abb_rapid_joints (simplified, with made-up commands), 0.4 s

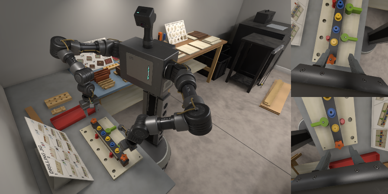R joints 107 18 -116 118 -65 5 109, 444 -139 160, 0 0 -100, 98 -20 0, 58. L joints 98 42 -115 111 -48 10 54, 479 192 131, -5 -41 -91, -97 25 -6, 58. Torso joints 783. Base. Camera 865 589 948, -63 -45 -63, -61 79 4
T_ROB_R: MoveAbsJ [106.8,18.4,-115.8,118.4,-64.8,4.7,108.8], v10, fine, tool0;
T_ROB_R: g_MoveTo 58.3;
T_ROB_L: MoveAbsJ [97.7,42.2,-115.2,110.9,-47.7,10.2,53.7], v10, fine, tool0;
T_ROB_L: g_MoveTo 58.3;
Set_torso [783.0];
Set_base [0.0,0.0,0.0];

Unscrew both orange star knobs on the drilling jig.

T_ROB_R: MoveAbsJ [106.7,18.3,-115.8,118.4,-64.8,4.7,108.8], v10, fine, tool0;
T_ROB_L: MoveAbsJ [103.7,33.8,-119.5,108.6,-54.9,9.9,60.5], v100, fine, tool0;
Set_base [0.2,0.0,0.0];
